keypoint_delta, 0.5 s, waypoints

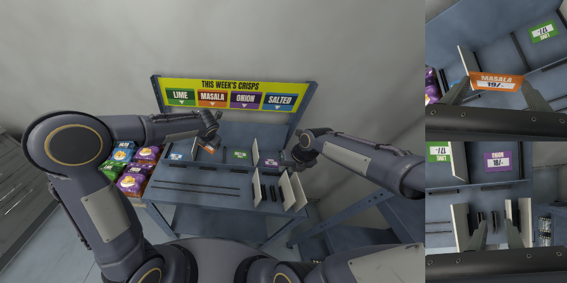R 312 507 347, 2 98 21, 99 0 -10, 30. L -20 475 474, 1 88 48, 80 28 -53, 89. Base. Camera 1543, 0 70 71, 100 0 0

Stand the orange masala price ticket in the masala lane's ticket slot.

R524523445500501498500501498 L481570446517449579517482516
